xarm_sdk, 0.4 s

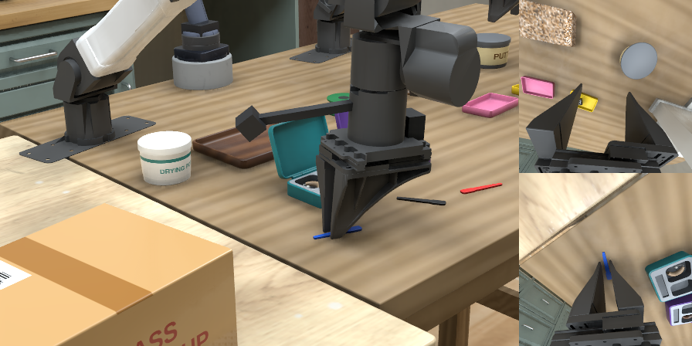R 515 -364 892, -3 -3 -100, -88 48 1, 14. L 397 293 988, -11 -2 -99, 4 100 -2, 75. Camera 976 -1031 1273, -60 71 -37, 78 63 -3
right.set_servo_cartesian([514.7, -363.5, 892.3, 179.2, -2.5, -118.6])
right.set_gripper_position(161)
left.set_servo_cartesian([397.2, 293.2, 987.9, -178.6, -6.5, 177.5])
left.set_gripper_position(850)

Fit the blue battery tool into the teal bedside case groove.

right.set_servo_cartesian([516.2, -364.2, 892.2, 179.5, -2.5, -118.6])
right.set_gripper_position(73)
